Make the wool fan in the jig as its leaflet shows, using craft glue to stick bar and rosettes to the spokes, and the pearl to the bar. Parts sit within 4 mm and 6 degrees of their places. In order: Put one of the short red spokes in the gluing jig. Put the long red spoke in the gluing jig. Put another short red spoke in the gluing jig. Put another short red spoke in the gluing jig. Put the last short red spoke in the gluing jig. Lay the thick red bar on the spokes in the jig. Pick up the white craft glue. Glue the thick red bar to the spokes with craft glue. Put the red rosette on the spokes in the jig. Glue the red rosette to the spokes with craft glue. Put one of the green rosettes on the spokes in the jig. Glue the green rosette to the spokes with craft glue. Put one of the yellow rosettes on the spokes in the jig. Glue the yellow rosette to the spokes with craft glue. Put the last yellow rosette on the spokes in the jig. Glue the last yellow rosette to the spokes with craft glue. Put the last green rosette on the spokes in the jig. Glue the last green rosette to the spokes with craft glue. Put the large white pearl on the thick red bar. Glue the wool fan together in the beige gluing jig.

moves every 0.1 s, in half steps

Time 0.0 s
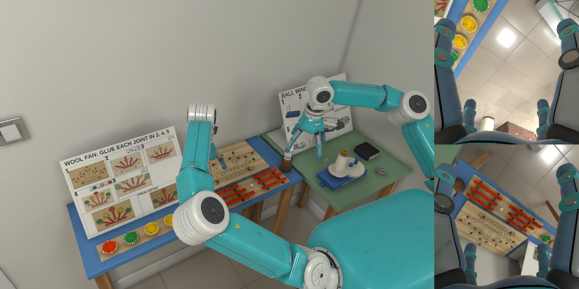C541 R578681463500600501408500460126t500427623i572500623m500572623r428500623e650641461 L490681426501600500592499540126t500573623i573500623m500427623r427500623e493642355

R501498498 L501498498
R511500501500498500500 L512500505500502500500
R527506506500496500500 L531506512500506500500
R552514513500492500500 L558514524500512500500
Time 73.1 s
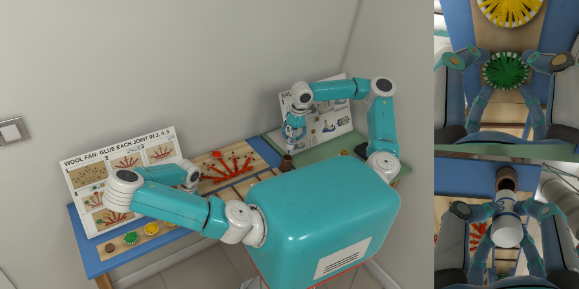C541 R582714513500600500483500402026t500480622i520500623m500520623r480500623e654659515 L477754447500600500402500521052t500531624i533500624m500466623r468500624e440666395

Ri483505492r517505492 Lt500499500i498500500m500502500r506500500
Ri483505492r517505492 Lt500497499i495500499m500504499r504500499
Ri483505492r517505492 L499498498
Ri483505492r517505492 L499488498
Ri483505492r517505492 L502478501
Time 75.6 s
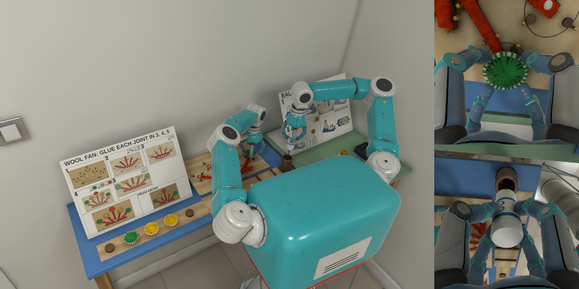C541 R582714513500600500483500402026t500480622i520500623m500520623r480500623e654659515 L542749529500600500401500510050t500531623i533500624m500467623r469500623e508682466

Ri483505492m500481491r517505492
Ri483505492r517505492
Ri483505492m500482491r517505492
Ri483505492r517505492
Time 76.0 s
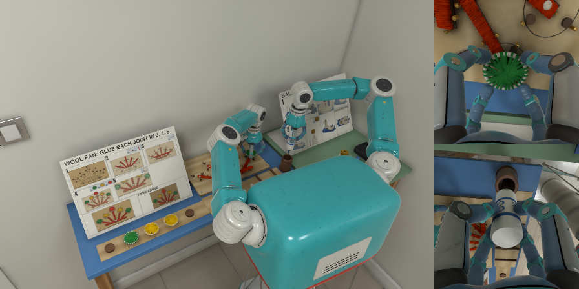C541 R582714513500600500483500402026t500480622i520500623m500520623r480500623e654659515 L542749529500600500401500510050t500531623i533500624m500467623r469500623e508682466

Ri483505492r517505492 L499500498
Ri483505492r517505492 L501504496
Ri483505492r517505492 L501510496
Ri483505492r517505492 L501512498
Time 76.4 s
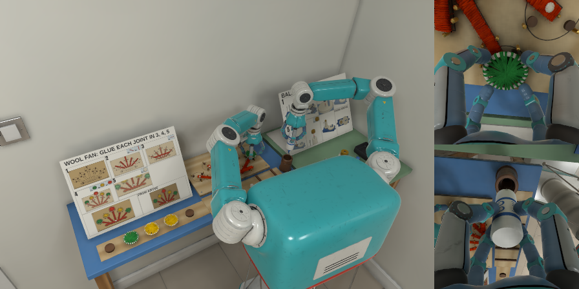C541 R582714513500600500483500402026t500480622i520500623m500520623r480500623e654659515 L542750529500600500401500510050t500531623i533500624m500467623r469500623e508683466

Ri483505492r517505492 L501512498
Ri483505492r517505492 L499508498
Rt500508497i483505492r517505492 L499504498
Ri483505492r517505492
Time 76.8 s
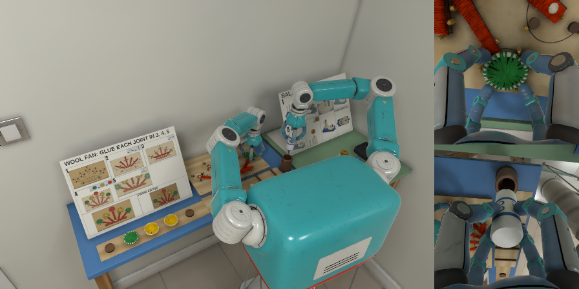C541 R582714513500600500483500402027t500480623i520500623m500520623r480500623e654659515 L542752529500600501401500510050t500531623i532500623m500467623r469500623e508684466

Ri483505492m500481491r517505492
Ri483505492r517505492
Ri483505492r517505492
Ri483505492m500482491r517505491 Lt500499500i498500500m500502500r502500500
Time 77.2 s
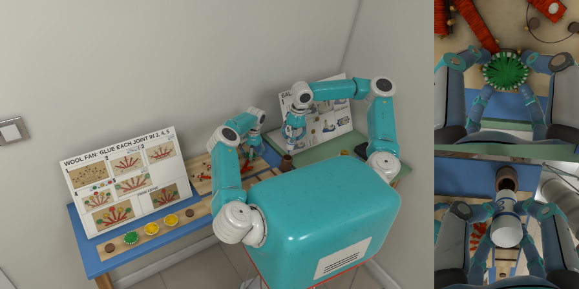C541 R582714513500600500483500402027t500480623i520500623m500520623r480500623e654659515 L542752529500600500401500510050t500531623i532500623m500467623r468500623e508684466

Ri483505492r517505491 L500498500t500499500i499500500m500501500r501500500
Ri483505492r517505492 Lt500502500i502500500m500498500r498500500
Ri483505492r517505492 Lt500503500i503500500m500497500r497500500
Ri483505492r517505492 L501492498t500504500i504500500m500496500r496500500
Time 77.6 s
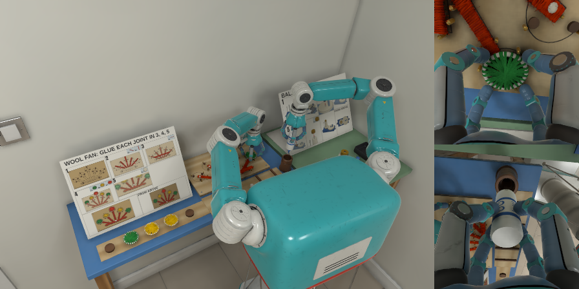C541 R582714513500600500483500402027t500480623i520500623m500520623r480500623e654659515 L542752529500600500401500510055t500533623i534500623m500465623r466500624e508684466

Rt500509496i483505492r517505492 L501482498t500508500i508500500m500493500r492500500
Ri483505492r517505492 L492474488m500496500
Ri483505492r517505492 L477476467500502500500i504500500
Ri483505492r517505492 L459482441i501500500m500499500r498500500
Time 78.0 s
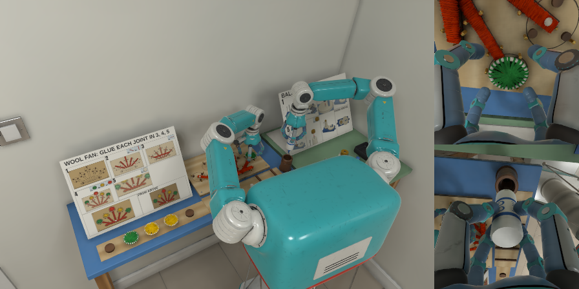C541 R582714513500600500483500402026t500480623i520500623m500520623r480500623e654659515 L539748524500600501401500511066t500540623i541500623m500460623r460500624e503679465

Ri483505492r517505492 L442490419500502500500
Ri483505492r517505492 L434494407500502500500
Ri483505492r517505492 L433496403498504501500
Ri483505492r517505492 L435496403498504499500
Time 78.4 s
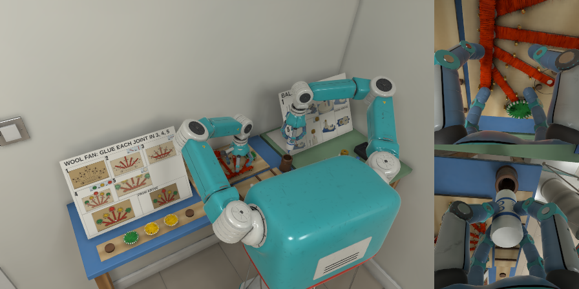C541 R582714513500600500483500402026t500480623i520500623m500520623r480500623e654659515 L524748505500600501401500513067t500540623i541500623m500460623r460500624e481670456

Ri483505492r517505492 L433498403498504499500e418464437
Ri483505492r517505492 L432498401498504501500e425468433
Ri483505492r517505492 L432498401
Ri483505492r517505492 L433498403500504500500
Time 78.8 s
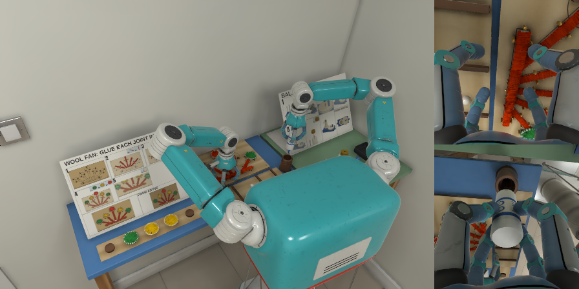C541 R582714513500600500483500402026t500480623i520500623m500520623r480500623e654659515 L509748484500600501401500515067t500540623i541500623m500460623r460500624e463664442

Ri483505492r517505492 L432498406
Ri483505492r517505492 L430498406498504501500
Ri483505492r517505492 L426498408
Ri483505492r517505492 L423498413498502501500e449496394
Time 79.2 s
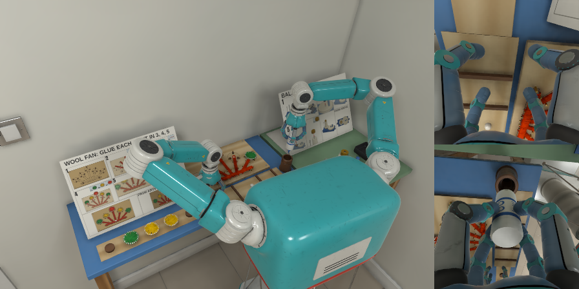C541 R582714513500600500483500402026t500480623i520500623m500520623r480500623e654659515 L494748465501600500401500517067t500540623i541500623m500460623r460500624e449662422

Ri483505492r517505492 L419498418500504500500e457500386
Ri483505492r517505492 L414498424
Ri483505492r517505492 L412500424498502501500
Ri483505492r517505492 L413500428498502501500
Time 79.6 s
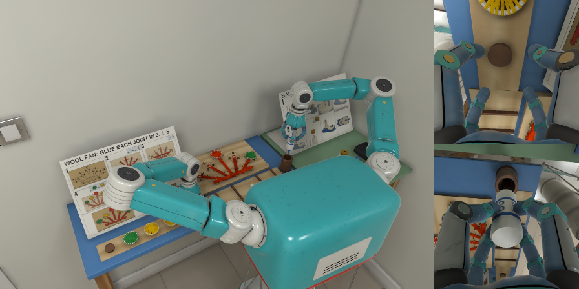C541 R581714513500600500483500402026t500480623i520500623m500520623r480500623e654659515 L475748448501600500402501519067t500540623i541500623m500460623r460500624e441664395

Ri483505492r517505492 L419502433500504500500
Ri483505492r517505492 L433508445
Ri483505492r517505492 L452514460
Ri483505491r517505492 L472512477
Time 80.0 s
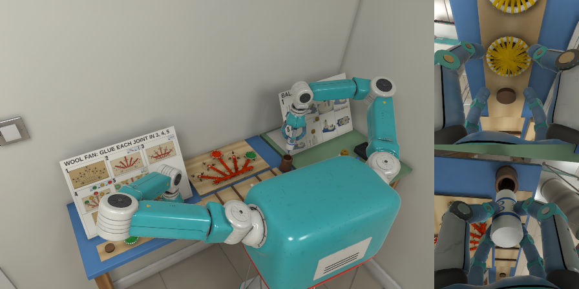C541 R582714513500600500483500402026t500480623i520500623m500520623r480500623e654659515 L463750438501600501402501521067t500540623i541500623m500460623r460500624e440668375

Ri483505491r517505492 L487504491
Ri483505492r517505492
Ri483505492r517505492
Ri483505492r517505492
